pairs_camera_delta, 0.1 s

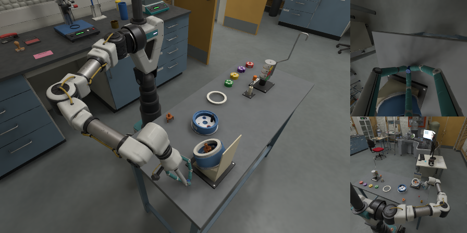R 51 263 787, 43 68 60, -33 -50 80, 10, tips 0 -11 199, 9 6 199, -10 6 199. Base. Camera 767, 0 -70 -71

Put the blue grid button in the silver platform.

position x=+0 y=-21 z=-20 rotation rx=-0.2 ry=-1.6 rz=-0.5 grip=-10 thumb thumb_x=+0 thumb_y=+7 thumb_z=-2 index index_x=-10 index_y=-6 index_z=-4 middle middle_x=+9 middle_y=-6 middle_z=-4
